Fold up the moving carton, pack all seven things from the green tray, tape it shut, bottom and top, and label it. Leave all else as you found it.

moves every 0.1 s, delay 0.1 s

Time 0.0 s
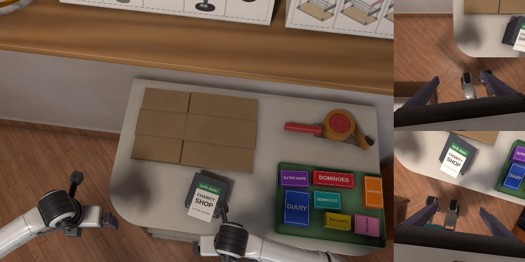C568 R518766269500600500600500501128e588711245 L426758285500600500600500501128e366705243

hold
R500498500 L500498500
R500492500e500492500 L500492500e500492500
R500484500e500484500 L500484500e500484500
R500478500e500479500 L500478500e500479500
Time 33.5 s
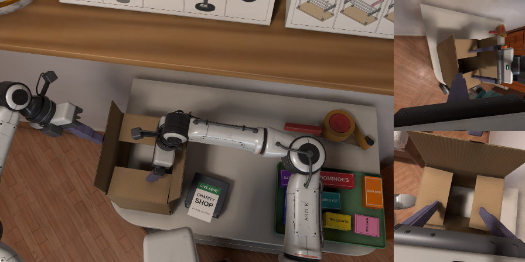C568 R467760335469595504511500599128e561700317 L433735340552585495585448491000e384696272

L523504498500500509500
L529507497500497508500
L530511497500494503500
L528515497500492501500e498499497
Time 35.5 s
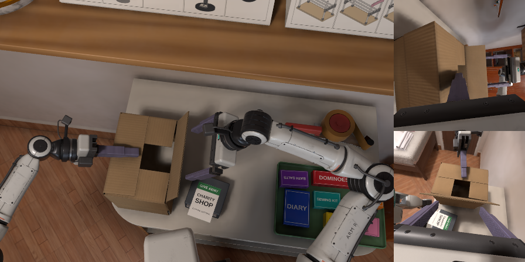C568 R495740332447584506511500599128e599703303 L456757338592539509539408503000e371727261

R461497505
R456506506
R455516506e465498515
R463526505
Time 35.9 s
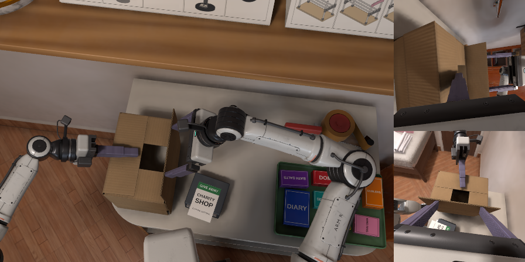C568 R480740333448585506511500599128e586700310 L456757338592539509539408503000e371727261

R473531503
R485531502
R493527502
R499524501
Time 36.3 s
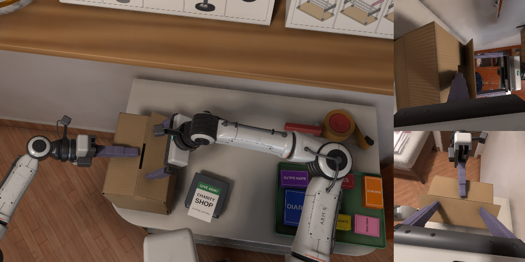C568 R467750335447584506511500599128e576703314 L456757338592539509539408503000e371727261

R502521501
R503516501
R503511501
hold
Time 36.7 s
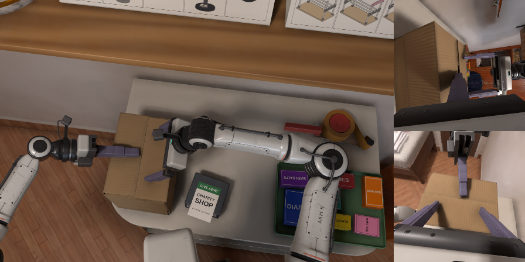C568 R466756335446584506511500599128e576706315 L456757338592539509538408503000e371727261

hold
L496500494499499500500e496507492
L498492489500499497500e493511485
L513491489500499494500e497515490
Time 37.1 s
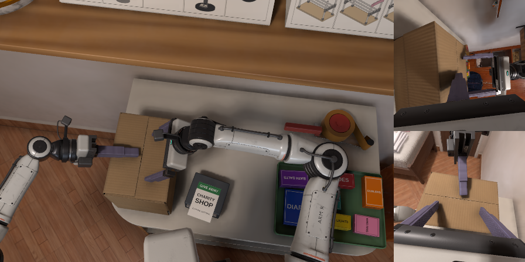C568 R466757335446584506511500599128e576706315 L456756337592538510538407504000e371728259

R503506501 L527496493500500493500e504522498
L523505497500501495500e506521501
R505504502499501499500 L509511499e504514500
R519492504497508497500 L501513500
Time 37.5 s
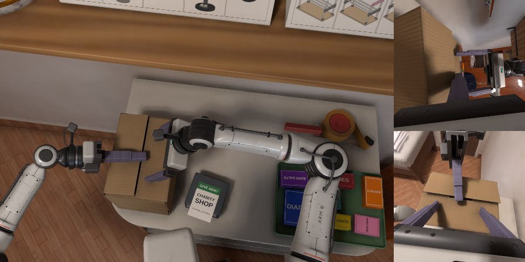C568 R467757335446584506511500599128e576706315 L463754334595530511529404503000e371736257

R538480508494517495500e522481489 L499512500
R556481512490528493500e531479484 L499510500
R568493516487537491460e533485482
R572501518486540490460e531490482
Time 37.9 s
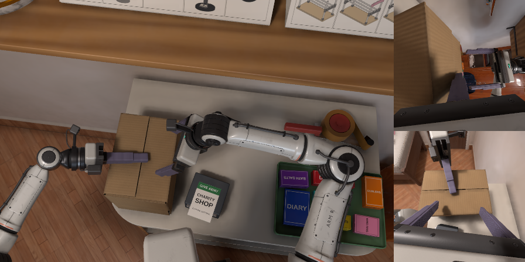C568 R481751338454588511535507593128e584700311 L463756334595528510528404502000e372738257

R574502518485541490460e527492483
R574501516485542490500e523493484
R574501515485542490460e519494485
R573502515485542490472e514496488
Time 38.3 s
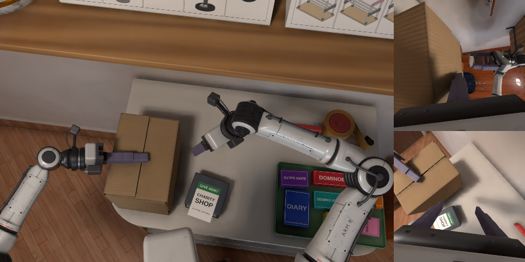C568 R513751345474596513583515553090e597697303 L463756334595528510528404502000e372738257

R572503515485542489500e511499491
R570508515485541489500e506501496
R566513515486541492500e505504498
R558520516487541501500e512511494
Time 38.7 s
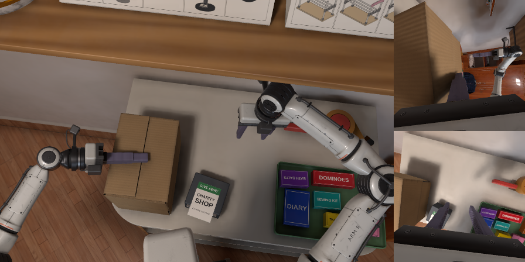C568 R544752351493600501599507491062e602696299 L463756334596528510528404502000e372738257

R549525517490542509500
R544531519492542513500
R541534521493541514500
R540537523493541515500
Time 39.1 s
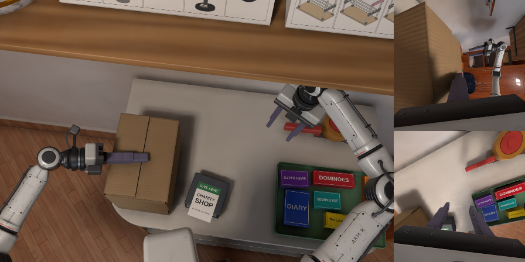C568 R566762358480597491574509433062e609703295 L463756334596528510528404502000e372738257

R539538524494541514500
R539538524494541514500
R539537524493541514500e503520497
R539536524493540514500e500518500
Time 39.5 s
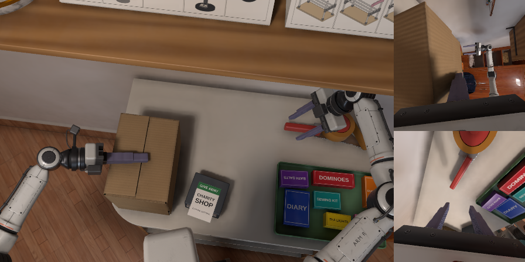C568 R584779368455589502517511402062e613714292 L463756334596528510528404502000e372738257

R536532523494536513500
R524521516497523508500
R510510507499510503500
R502503503500503500500
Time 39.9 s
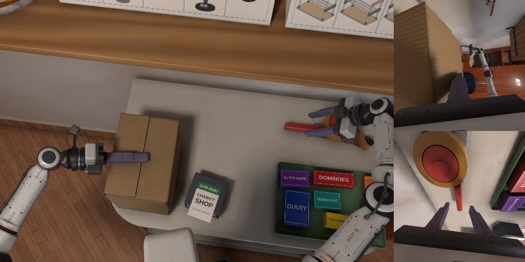C568 R598792376444581519467500406062e612722293 L464756334596528510528404503000e372738257

hold
hold
R500500500
R500502500
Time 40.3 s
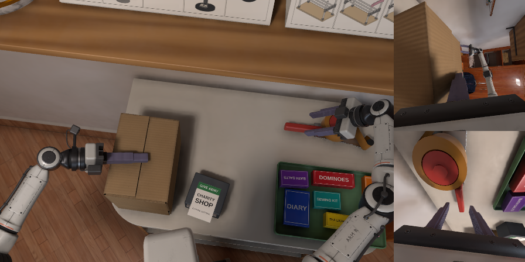C568 R599792377445581521464500407062e612722293 L464756334596528510528404503000e372738257

R497512502
R494523504500501500500
R493526505
R494523504
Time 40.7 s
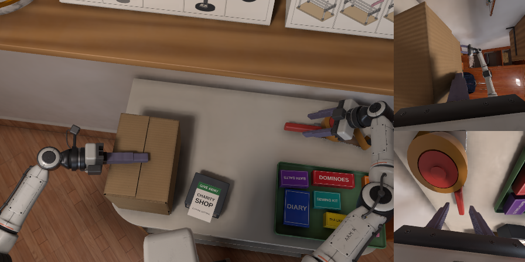C568 R598797377445581521464500407062e611725294 L464756334596528510528404503000e372738257

R495520503
R495517502500500500460
R496510501500500500460
R499504501500500499460
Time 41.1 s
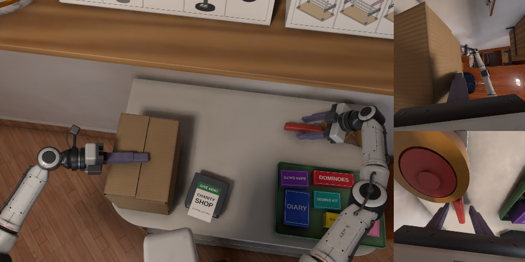C568 R595806378445581521464500407062e607730297 L464756334596528510528404503000e372738257

hold
R500500501500500500460
R500501500500500500490
R498496501500500501490
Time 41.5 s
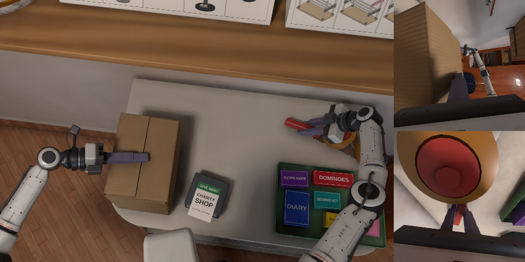C568 R595807378446581521464500407022e607730297 L464756334596528510528404503000e372738257

R492476501502499505490
R482454502504498510490
R462444501505497516500
R443447501506496520500e514500484
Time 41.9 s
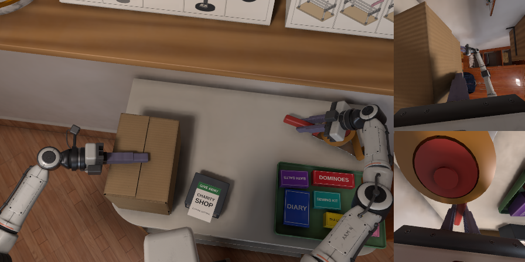C568 R591797379438575523465500406022e611727294 L464756334596528510528404503000e372738257

R434449501507495522500e509510487
R434450500507495522500e504514493
R434450500507495521500e500517494
R434450500507495521500e494525499
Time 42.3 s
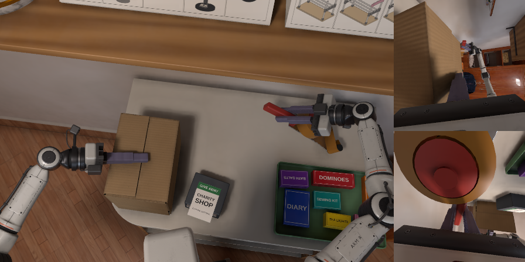C568 R565774379416549524472499404022e615729289 L464756334596528510528404503000e372738257

R436448500507495521500e488531503
R439448500507496521500e482535506
R442447500507496521500e475535509
R445446500507496521500e469533512
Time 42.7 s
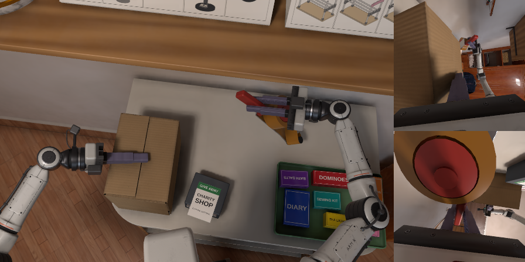C568 R536752378404517521479501402022e610742290 L464756334596528510528404503000e372738257

R447445500507496521500e465527515
R447445500507497520500e460524516
R447445499507496520500e454520517
R448446499506496521500
